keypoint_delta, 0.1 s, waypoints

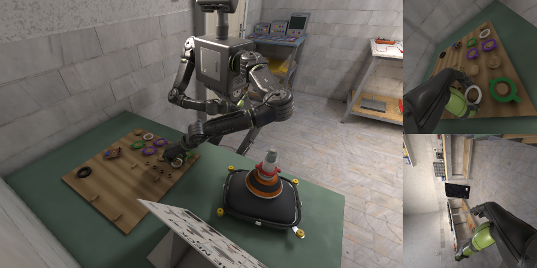R 260 477 863, 80 -34 49, 59 59 -55, 96, tips 15 -12 123, 21 106 124, 4 106 125, -13 107 122, -28 104 102. L -128 610 578, -2 100 1, 97 2 -26, 46, tips 15 -15 124, 24 -76 125, 6 -76 125, -10 -40 60, -21 -40 54. Base. Camera 650, -2 62 78, 100 3 0

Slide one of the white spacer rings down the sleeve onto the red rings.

R500499500500502501500502500t500500500 L561435467487499514512500484t500493499i499503500m500503500r500500500l500500499 B500500500
